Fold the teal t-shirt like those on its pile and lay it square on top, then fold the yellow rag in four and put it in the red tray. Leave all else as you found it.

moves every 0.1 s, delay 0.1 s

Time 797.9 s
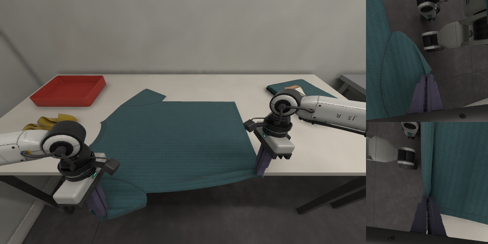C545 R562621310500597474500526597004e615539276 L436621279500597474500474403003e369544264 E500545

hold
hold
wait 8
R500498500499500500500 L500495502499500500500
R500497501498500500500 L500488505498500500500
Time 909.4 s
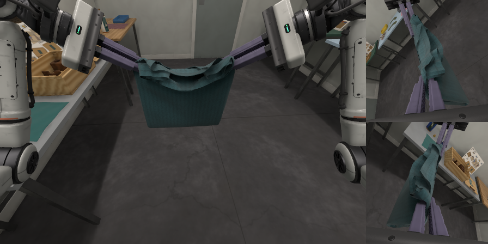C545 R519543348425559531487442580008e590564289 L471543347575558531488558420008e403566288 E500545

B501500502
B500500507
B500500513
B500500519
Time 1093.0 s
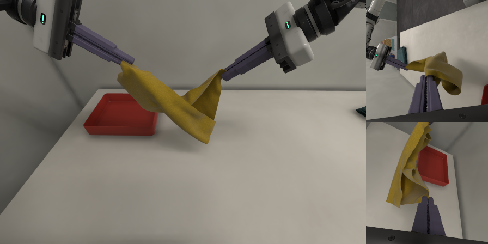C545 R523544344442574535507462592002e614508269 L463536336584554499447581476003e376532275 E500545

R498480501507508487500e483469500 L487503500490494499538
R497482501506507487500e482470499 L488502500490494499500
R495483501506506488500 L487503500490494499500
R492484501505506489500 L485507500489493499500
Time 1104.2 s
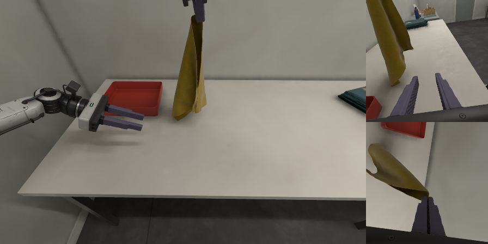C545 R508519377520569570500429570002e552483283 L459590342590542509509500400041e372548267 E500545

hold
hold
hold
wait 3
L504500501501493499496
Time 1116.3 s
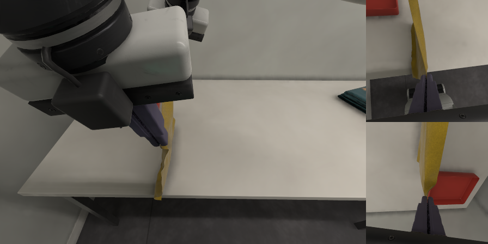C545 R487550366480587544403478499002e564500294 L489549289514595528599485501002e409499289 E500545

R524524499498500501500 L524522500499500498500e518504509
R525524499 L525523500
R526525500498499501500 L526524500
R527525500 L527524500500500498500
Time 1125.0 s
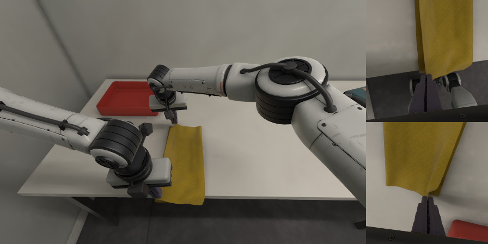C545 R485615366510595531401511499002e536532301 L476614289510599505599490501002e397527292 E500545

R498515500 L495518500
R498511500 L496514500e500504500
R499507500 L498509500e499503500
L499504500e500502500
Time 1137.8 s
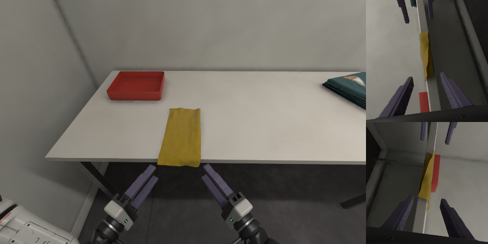C545 R515624313449506586499400507063e591598197 L469624312549506587500600493065e384570272 E500545

R494504506500503500497 L504502507500498500500e502507497
R495504504e495504505 L503502505500498500500e502506498
Re509499510
R501500500500500500500e513498511
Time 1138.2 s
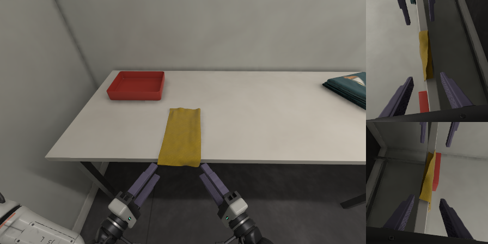C545 R514626314451506587500400507060e589599198 L471625314547506588500600493061e384572271 E500545

Re513498512
Re515497514
Re517496517
Re518495521
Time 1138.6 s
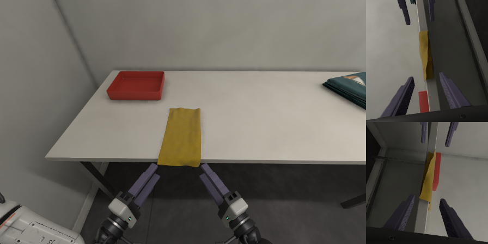C545 R514625314452506587500400507060e596598204 L471625314547506588500600493061e384572271 E500545

Re518494523
Re518494526
Re518493528
Re516492529
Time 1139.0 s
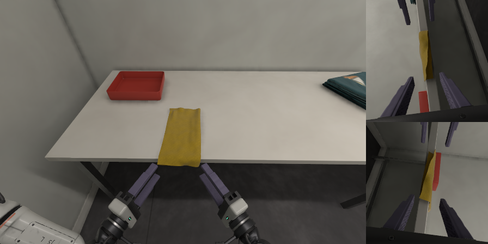C545 R514625314452506587500400507060e604595215 L471625314547506588500600493061e384572271 E500545

Re514491530
Re512491530
Re510491529
Re508491529
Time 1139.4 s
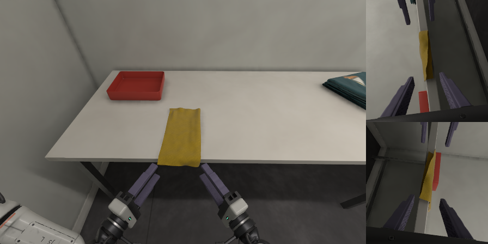C545 R514625314452506587500400507060e609591228 L471625314547506588500600493061e384572271 E500545

Re506491529
Re504491529
Re503491528
Re501491528
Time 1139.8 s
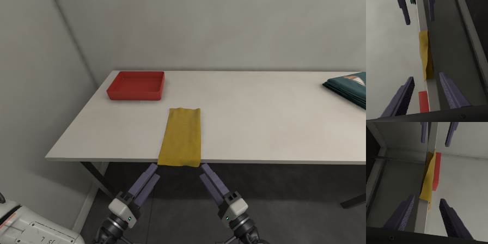C545 R514625314452506587500400507060e612587240 L471625314547506588500600493061e384572271 E500545

Re499491528
Re498490528
Re496491528
Re494490528
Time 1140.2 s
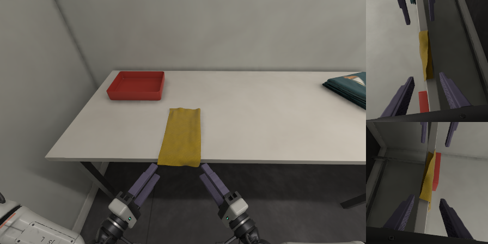C545 R514625314451506587500400507060e611583252 L471625314547506588500600493061e384572271 E500545

Re492490528
R498501503500501500497e490493525 L501501503500499500495
R494504508500502500500e487502517 L504502508501498500500e502508497
R490504511501503500500 L507502512501498500500e502511494
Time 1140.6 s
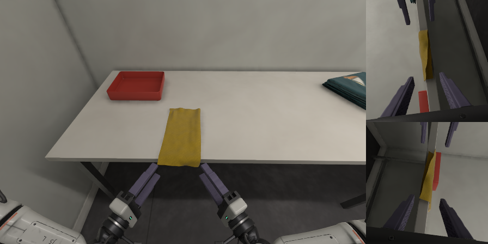C545 R513626316453506588500400507057e607581263 L471625316545506589500600494061e385573270 E500545

R491502512 L507501512500498500500e502508496
R493501511500502500500 L506500511500498500500e503505498
R494501511 L505500510e503505498
R494501510500501500500 L504500509500499501500e503504499
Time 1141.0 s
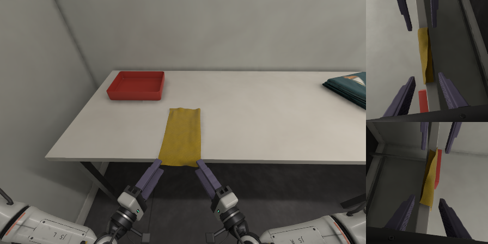C545 R509627321455505589500400506057e602583265 L474626321543505590501600494056e386576269 E500545

R496500508500502499500 L503500508500498501500
R497498504 L502499504
R499493501 L501495501
R500489499 L500491499
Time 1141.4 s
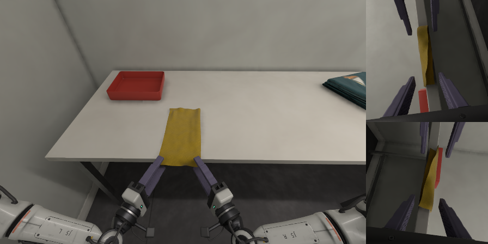C545 R508626323457505590500400506057e601583266 L475625323541505591500600494056e387577269 E500545

R501489496 L500490498
R500490495 L500490497
R500490495 L500491498
R500490496 L500492498
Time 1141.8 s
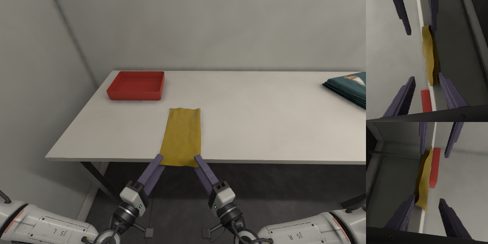C545 R508621321457506590499400506057e603582266 L475620322541506591500600494056e385575269 E500545

R500491497 L500493498
R500493498 L500495499
R500494499 L500496500
R500496501 L500497500
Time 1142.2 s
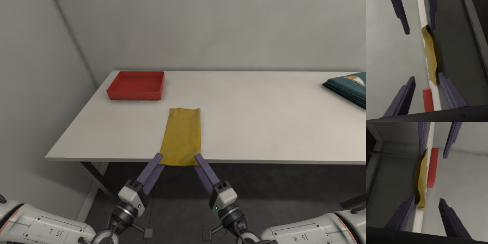C545 R508618320457505590500400506057e604581265 L475618321541506591500600494056e384574269 E500545

R500498504 L500499502
R500499506 L500500504
R500500507 L500500504
R500501506 L500500503
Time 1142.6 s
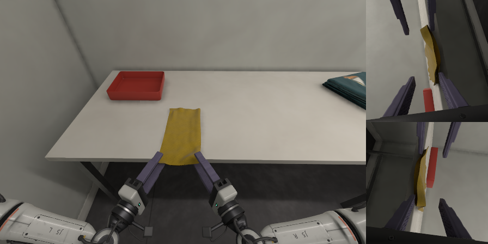C545 R508617323457505590500400506057e604580266 L475618323541506591500600494056e384573269 E500545

hold
R500500501
hold
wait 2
R500500497
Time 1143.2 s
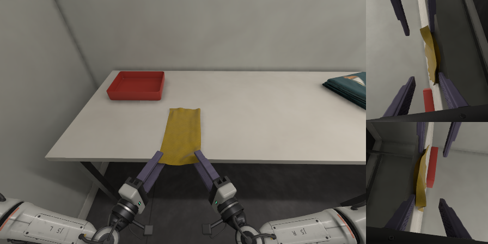C545 R508617323457505590500400506057e604580266 L475618323541505591500600494056e384573269 E500545

R500500494
R500500492 L500500499
R500500492501500500482 L500500499500500500482
R500503495 L500504499
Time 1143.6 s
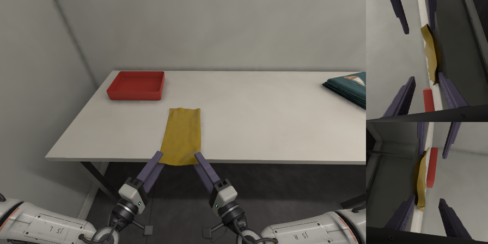C545 R508617320457505590500400505057e604581265 L475618323541505591500600494056e384573269 E500545

R500508497500500500463 L500508499500500500464
R500510499 L500510500
R500510500500500500460 L500510500500500500460
R500510500500500500479 L500509500500500500470
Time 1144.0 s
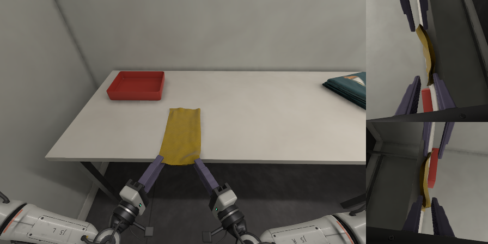C545 R508621320457505590500400505002e603583264 L475621323541505591500600494012e386575269 E500545

R500509500e496502503 L500508500
R500505500
hold
R500500499 L500500499
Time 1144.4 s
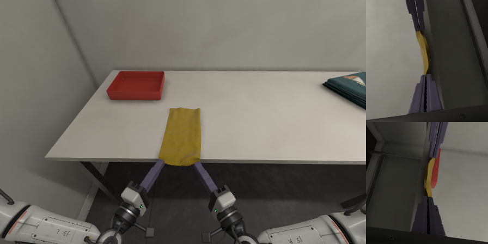C545 R508623320457505590500400505002e602583265 L475623323541505591500600494002e386576269 E500545

hold
R500499498 L500499497
R500499496 L500499495
R500500494 L500500493
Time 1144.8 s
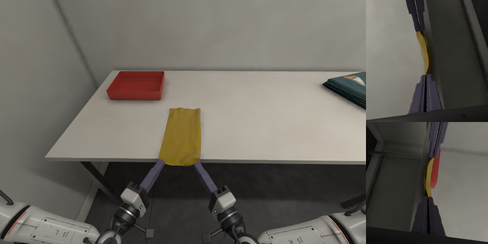C545 R508623319457505590500400505002e602583265 L475623321541505591500600494002e386577268 E500545

R500500493 L500500491
R500499492 L500499491
R500499492 L499499491e501501500
R500500494 L500500493
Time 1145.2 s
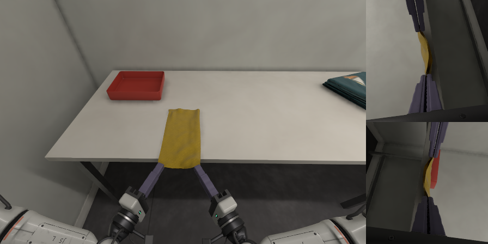C545 R508623315457505590500400505002e603584263 L475623317541506591500600494002e386577267 E500545

R500500496 L501500496
R500500498 L500500497
hold
hold
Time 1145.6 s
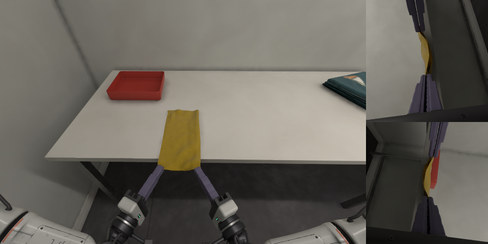C545 R508623314457505590500400505002e603584263 L475623316541505591500600494002e386577267 E500545

hold
R500500500500500500522 L500500500500500500522
hold
hold
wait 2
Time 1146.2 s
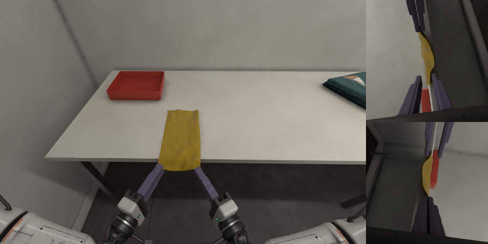C545 R508623314457505590500400505010e603584263 L475623316541505591500600494024e386577267 E500545

hold
R501501499500500500518 L500501499500500500518
R502503496 L499504495
R502506493500500500518 L499506492500500500518
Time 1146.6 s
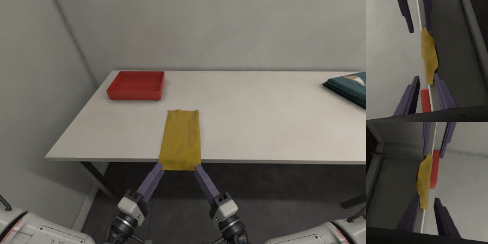C545 R508623314457505590500400505042e603585262 L475623316541505591500600494042e386578267 E500545

R502508493 L498508491
R502509494500500500508 L498509493500500500508
R501510497 L499510496
R500509499500500500509 L500509498500500500509
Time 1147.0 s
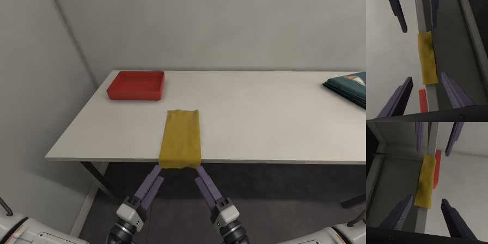C545 R509627311457505590500400505069e602586261 L474627312541505591500600494069e387580265 E500545

R500508500 L500507499
R500506500 L500505500
R500502500
L500500500
